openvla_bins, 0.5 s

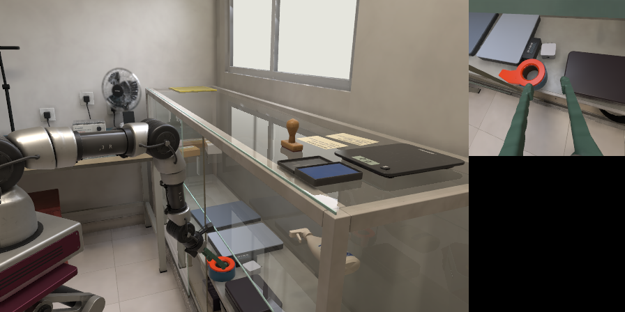R -69 404 1339, 42 61 67, 73 20 -65, 60. Camera 902, 0 -96 -29

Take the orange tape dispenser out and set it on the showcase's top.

155 150 167 135 127 120 159
